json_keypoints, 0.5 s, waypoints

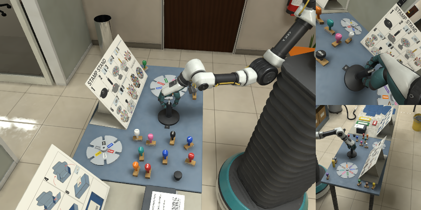R 575 -255 91, 0 0 -100, 95 -32 0, 28, tips 15 25 124, 24 69 125, 7 69 126, -10 40 60, -22 40 53. Base. Camera 855 491 888, -20 -68 -71, -95 30 -1
{"arm": {"points": [575.1, -254.7, 210.9, 551.9, -247.3, 91.0, 597.7, -262.8, 90.9], "thumb": [14.9, 25.3, 123.9], "index": [24.1, 68.8, 125.5], "middle": [6.7, 68.6, 125.6], "ring": [-9.7, 39.9, 60.4], "little": [-21.6, 40.0, 53.4]}, "base": [0.0, 0.0, 0.000]}

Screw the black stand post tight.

{"arm": {"points": [574.8, -256.7, 210.6, 556.7, -272.5, 90.5, 593.3, -240.4, 90.6], "thumb": [15.0, 24.7, 123.9], "index": [23.9, 68.8, 125.5], "middle": [6.7, 68.2, 125.5], "ring": [-9.7, 40.2, 65.8], "little": [-20.9, 39.5, 58.5]}, "base": [0.0, -0.1, 0.000]}
